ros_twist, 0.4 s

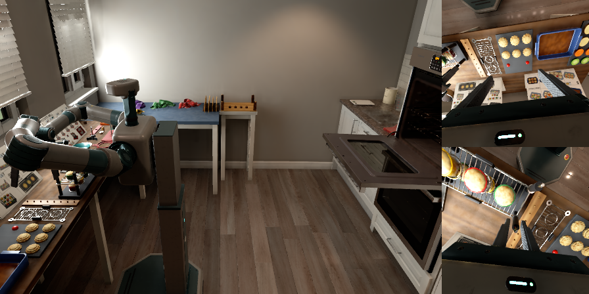R 541 -82 151, 0 0 -100, -30 95 0, 30. L 479 272 356, 33 -1 -94, 1 100 -1, 126. Base. Camera -367 1487 1057, -1 -91 -42, -100 1 1

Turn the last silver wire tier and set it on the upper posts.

right_twist: {linear: {x: 0.000, y: 0.004, z: 0.114}, angular: {x: 0.00, y: 0.03, z: -0.03}}
right_gripper: {position: 0.030}
left_twist: {linear: {x: 0.000, y: 0.000, z: 0.000}, angular: {x: 0.00, y: 0.00, z: 0.00}}
left_gripper: {position: 0.126}
cmd_vel: {linear: {x: 0.000, y: 0.000}, angular: {z: 0.000}}
